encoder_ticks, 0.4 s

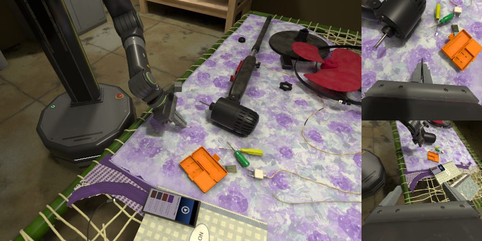R joints 49 0 51 54 -97 67, 614 3 288, -17 73 -66, 79 50 35, 110. L joints 0 16 83 -18 -73 -105, 424 461 60, 18 54 -82, 94 -35 -3, 4. Torso joints 577. Camera 890 365 624, -65 12 -75, 21 98 -2
2604,2053,2630,2664,946,2807,110,2046,2230,2992,1842,1222,849,4,577

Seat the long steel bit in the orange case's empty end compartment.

2603,2053,2631,2663,946,2807,110,2107,2278,2952,2002,1277,553,0,577
